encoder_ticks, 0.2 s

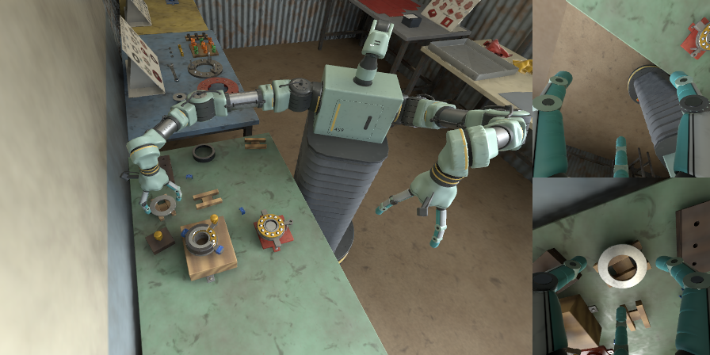R joints 80 73 -76 60 -132 113 -32, 443 -653 70, 0 0 -100, -95 32 0, 108, tips 0 -62 147, 54 31 146, -54 31 146. L joints 122 18 -101 68 -106 126 -84, 543 108 332, 0 0 -100, 0 -100 0, 142, tips 0 82 147, 71 -41 147, -71 -41 147. Torso joints 341. Base. Camera 1014 -247 928, -66 -4 -75, -15 99 7
2961,2876,1184,2726,550,3331,1687,108,0,-62,147,54,31,146,-54,31,146,3440,2251,904,2822,840,3486,1087,142,0,82,147,71,-41,147,-71,-41,147,341,0,0,2048

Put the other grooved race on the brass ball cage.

2939,2879,1190,2732,564,3309,1701,108,0,-62,146,54,31,146,-54,31,146,3440,2251,904,2822,840,3486,1087,142,0,82,147,71,-41,147,-71,-41,147,341,0,0,2048
